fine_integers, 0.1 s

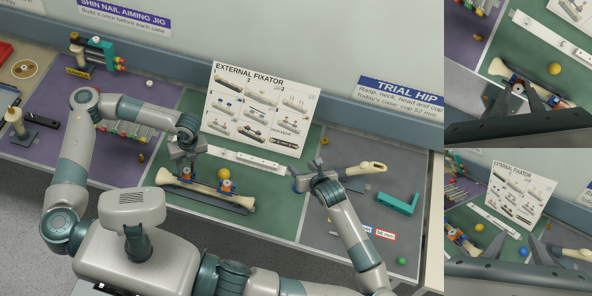R 585 -351 230, 67 37 -64, 48 -88 -1, 58. L 498 28 139, -2 1 -100, 61 -79 -2, 38. Base. Camera -350 -272 1635, 54 12 -83, 29 -95 6
58509,-35147,22993,-25846,-6548,-12061,5814,49777,2804,13928,-29584,-10028,221,3832,0,0,0

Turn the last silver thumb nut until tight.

58507,-35131,23016,-25855,-6558,-12064,5814,49775,2766,13938,-29464,-10411,261,3832,-3,9,-3
